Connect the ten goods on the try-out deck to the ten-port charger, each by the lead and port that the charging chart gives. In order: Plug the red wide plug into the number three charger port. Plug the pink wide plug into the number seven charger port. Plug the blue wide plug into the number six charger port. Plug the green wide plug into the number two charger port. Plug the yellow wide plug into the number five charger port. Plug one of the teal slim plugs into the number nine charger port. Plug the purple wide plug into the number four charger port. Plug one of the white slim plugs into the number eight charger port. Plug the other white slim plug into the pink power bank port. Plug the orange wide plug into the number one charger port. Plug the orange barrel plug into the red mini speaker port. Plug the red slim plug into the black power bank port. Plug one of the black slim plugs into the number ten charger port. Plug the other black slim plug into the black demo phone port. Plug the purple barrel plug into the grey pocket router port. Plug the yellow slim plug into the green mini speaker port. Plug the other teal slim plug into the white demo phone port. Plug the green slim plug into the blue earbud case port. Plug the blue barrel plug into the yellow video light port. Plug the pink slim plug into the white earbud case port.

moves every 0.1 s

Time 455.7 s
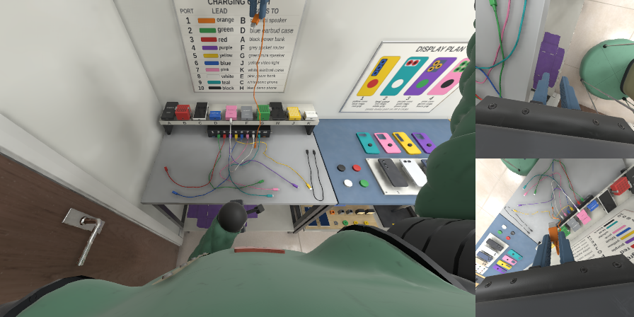C555 R511533383500600501413500550015e628512355 L503679303513594530506530405021e425681198 E491554

hold
hold
hold
hold
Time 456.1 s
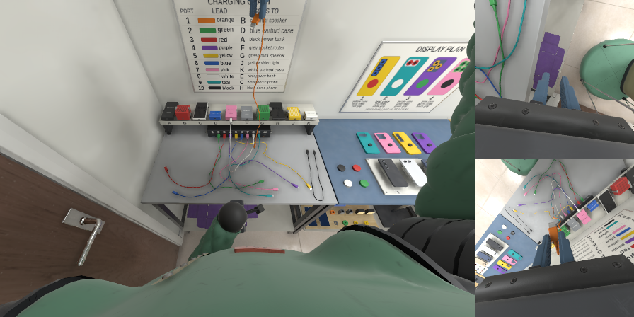C555 R511533383500600501413500550015e628512355 L503679303513594530506530405021e425681198 E491554

hold
hold
hold
hold
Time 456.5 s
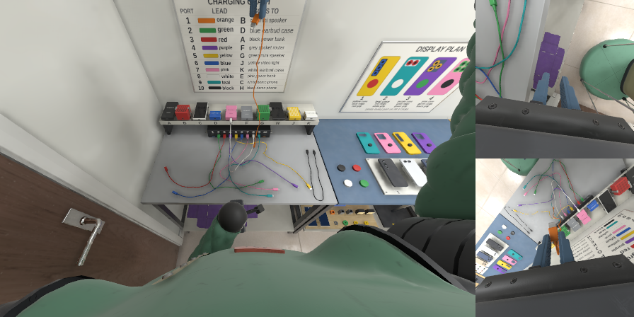C555 R511533383500600501413500550015e628512355 L503679303513594530506530405021e425681198 E491554

hold
hold
hold
hold
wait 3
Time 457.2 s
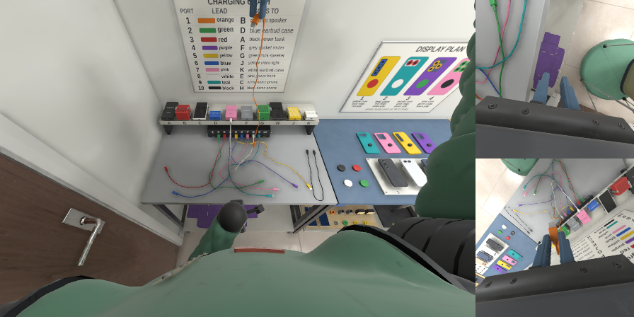C555 R511533383500600501413500550015e628512355 L503679303513594530506530405021e425681198 E491554

hold
hold
L508486509499508498500
L518472518498516495500
L522462524498521493500e519509556
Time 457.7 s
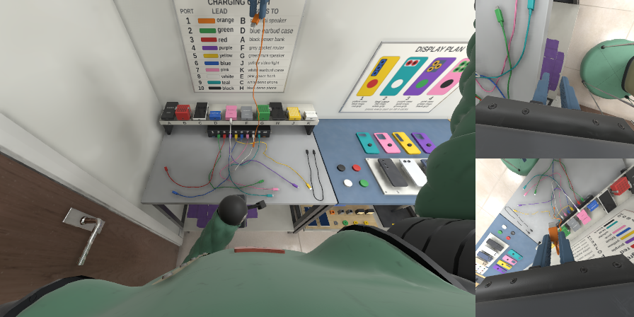C555 R511533383500600501413500550015e628512356 L507673308519594527496528404021e427683207 E491554

L521461524500521491500e518506554
L520456527504521490500e514504555
L520450529507522488500e513501557
L518447531511520487500e511498554
